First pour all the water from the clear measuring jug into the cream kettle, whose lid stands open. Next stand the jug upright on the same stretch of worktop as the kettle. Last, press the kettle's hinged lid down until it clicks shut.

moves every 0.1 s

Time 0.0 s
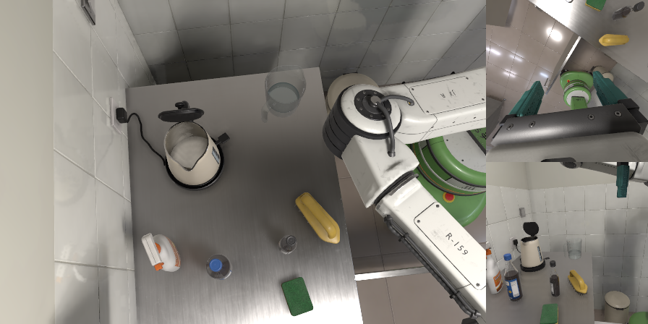C575 R597709248499600500428499570094e545664310

hold
R498502502
R494505504
R486511510501502501500
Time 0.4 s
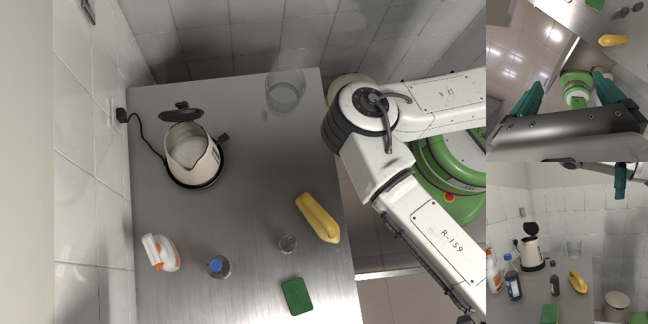C575 R595711249499600500428499570094e544665311

R477518516502505502500
R469524523503510504500
R464528528504514506500
R462530531506518508500e498494534
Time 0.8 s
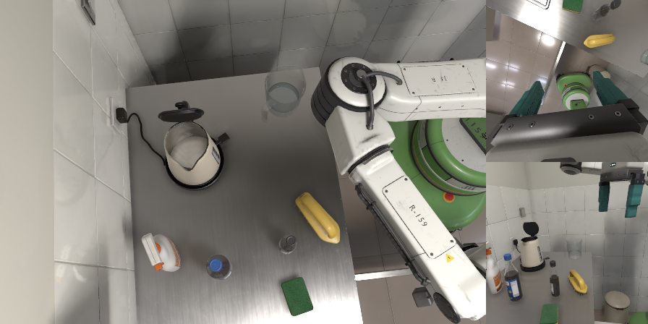C575 R582722260493600506441491580094e542669323

R462530533506519510500e501486532
R462528534505519511500e502490530
R463527536504519511460
R464527537504520511460
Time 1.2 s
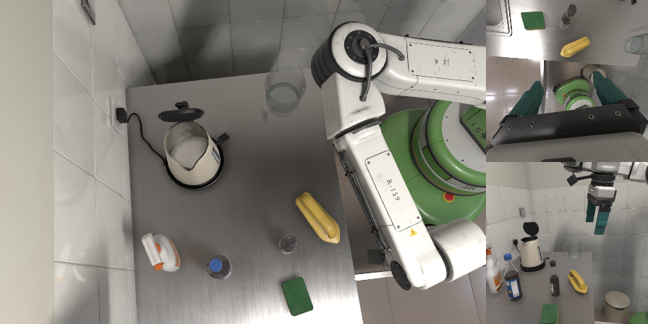C575 R567734275482597517468477592094e542665337

R466526538504519512460
R467526539503518512500
R467525541502518513460
R469524542502518514460
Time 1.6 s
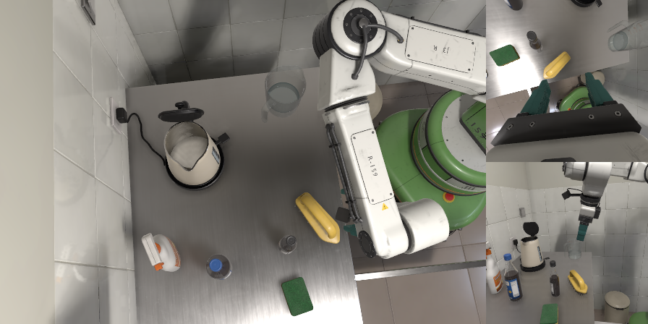C575 R553745292471591528499470595063e544667349

R470523543502518514461
R471523544501518514500
R473522546500517515500
R475521547500516515500
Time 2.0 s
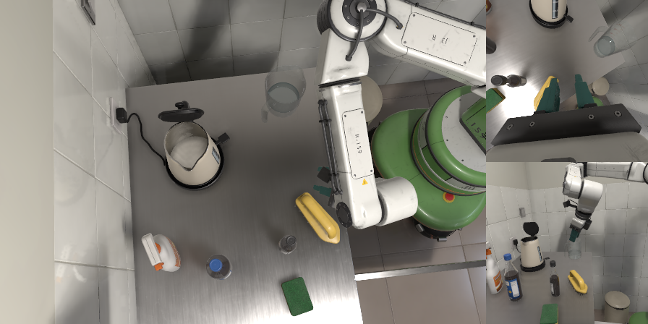C575 R542755312461584539530472591028e546669360

R476520547499516516500
R478520548499516516500
R480520549498515516500
R481521549498513516500
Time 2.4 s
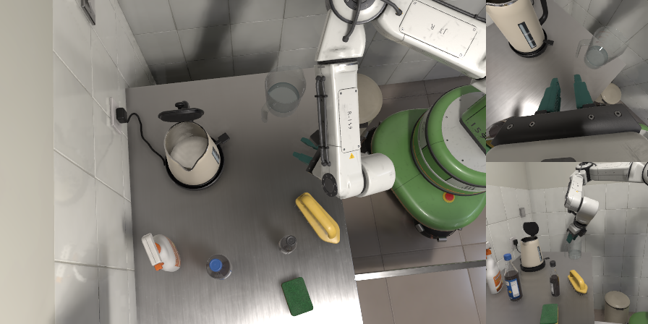C575 R533764333453574548555483582028e550674371

R482523548498512515500
R485525543499508510500
R487525536499504505500
R491522525500502502500
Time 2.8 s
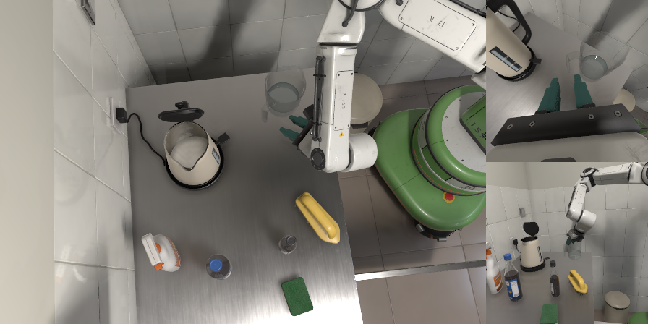C575 R527774350449568552565491576028e556680382

R494516514
R497510506
hold
hold
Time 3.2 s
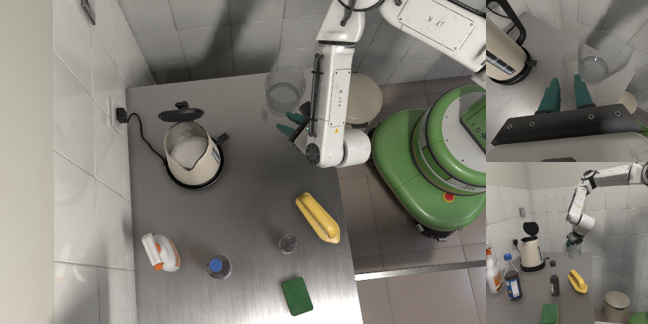C575 R526778353449568552565491575028e557683384

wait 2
R499500500
R497504502500500501500
R494508505
R489515510501500502500
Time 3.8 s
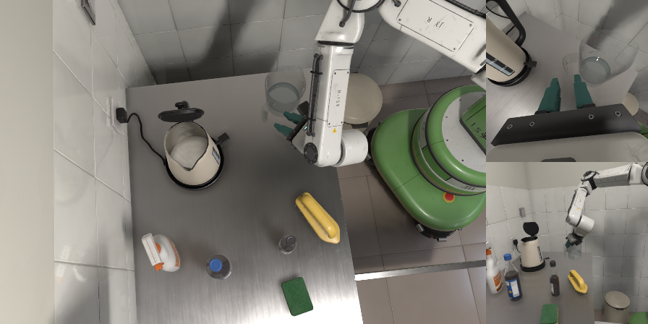C575 R525780354448568552565492575028e557684384

R484520513502500503500
R483522515502500502500
R483520515502500502500
R485517514
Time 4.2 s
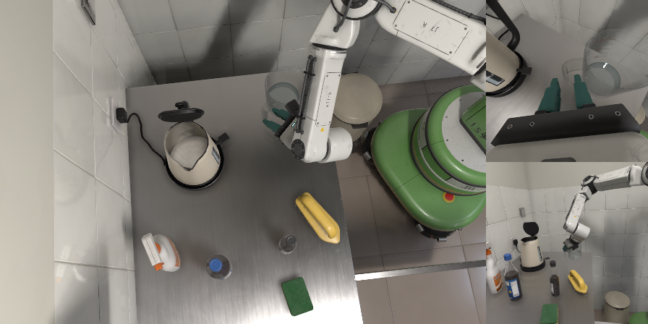C575 R517789361446564555566491575028e557690385

R487514511
R490512510e500504500
R492510508
R494506505
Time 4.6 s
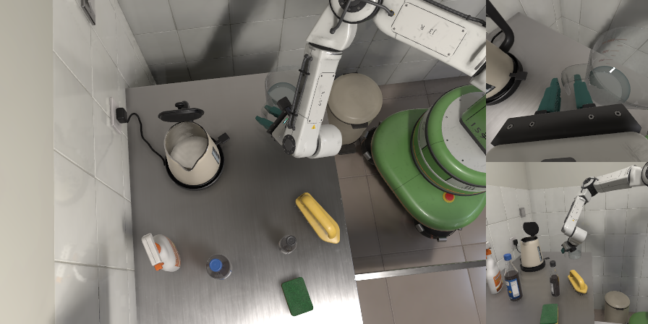C575 R513794365446564555566492575028e557693385

R497503503
R499502502
hold
hold
R500499500500500500472
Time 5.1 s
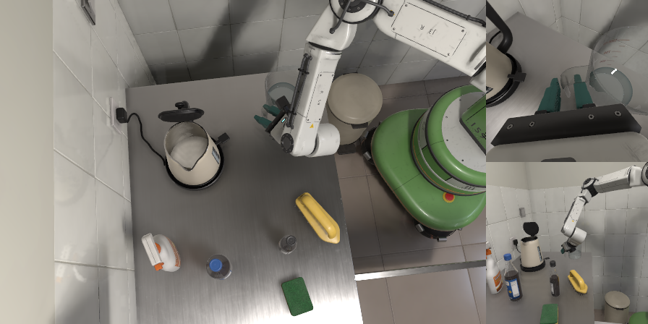C575 R512795365446564555566492575028e557693385

hold
hold
hold
hold
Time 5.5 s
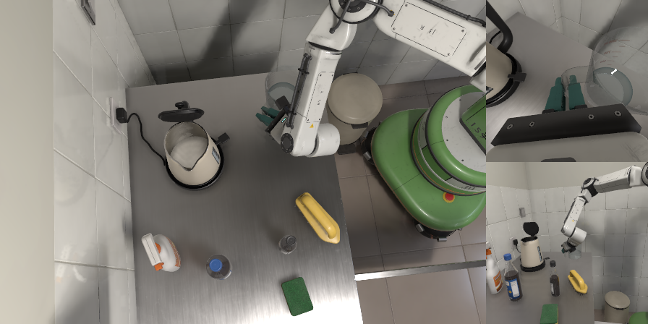C575 R512795365446564555566491575013e557693385

hold
R500499500
R500495500
R500489500
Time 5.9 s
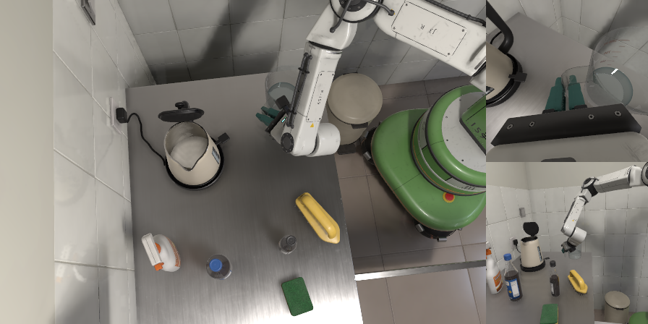C575 R512794365445564554566493575012e558693385

R500478500
R500470500
R501470500
R501476500
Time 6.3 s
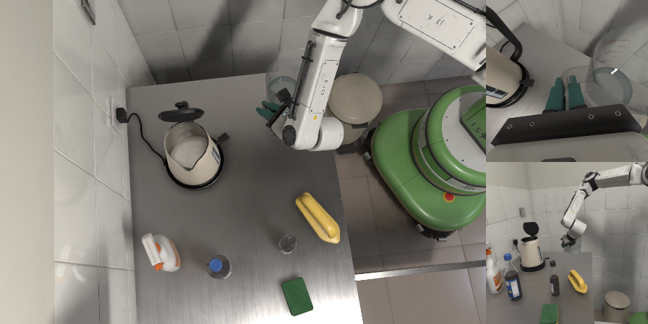C575 R512783365445564554566493575012e559685387

R501486500
R500494501
hold
hold
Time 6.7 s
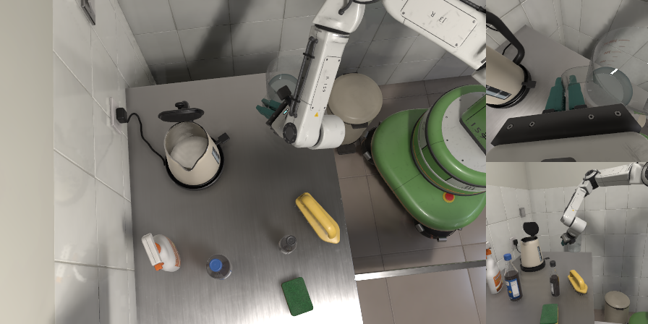C575 R512781365445564554566493575012e560682388

R500495499
R499489497502500499500
R495482490e495485492
R491477482501499499500e492484486
